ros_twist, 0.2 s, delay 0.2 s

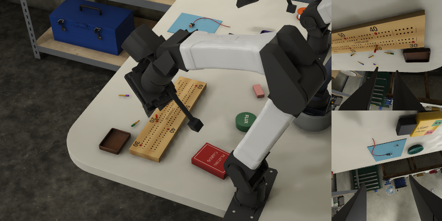R 286 -299 118, 80 9 -60, -8 100 4, 75. L 324 224 104, 48 -32 -82, 48 87 -6, 30. Camera -141 1059 963, 34 -66 -67, -91 -42 -5

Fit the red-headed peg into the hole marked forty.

right_twist: {linear: {x: 0.000, y: 0.000, z: 0.000}, angular: {x: 0.00, y: 0.00, z: 0.00}}
right_gripper: {position: 0.075}
left_twist: {linear: {x: 0.015, y: -0.063, z: -0.047}, angular: {x: 0.19, y: 0.14, z: 0.24}}
left_gripper: {position: 0.030}
